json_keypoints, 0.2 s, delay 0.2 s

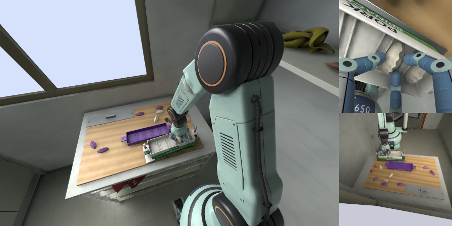R 361 10 905, -3 -10 -99, 3 -99 10, 31, tips 0 -25 146, 19 12 145, -20 12 146. Base. Camera 44 185 1552, 62 -21 -76, -32 -95 0
{"arm": {"points": [364.8, 22.1, 1024.5, 360.1, 35.2, 902.6, 361.6, -15.7, 907.8], "thumb": [0.0, -25.4, 146.4], "index": [18.6, 11.9, 145.1], "middle": [-19.7, 12.3, 145.9]}, "base": [0.0, 0.0, 0.000]}

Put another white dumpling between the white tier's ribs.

{"arm": {"points": [365.1, 22.1, 1049.4, 360.2, 37.6, 927.3, 361.9, -18.0, 933.0], "thumb": [0.0, -26.3, 146.4], "index": [21.6, 12.6, 145.9], "middle": [-21.6, 13.0, 146.1]}, "base": [0.0, 0.1, 0.000]}
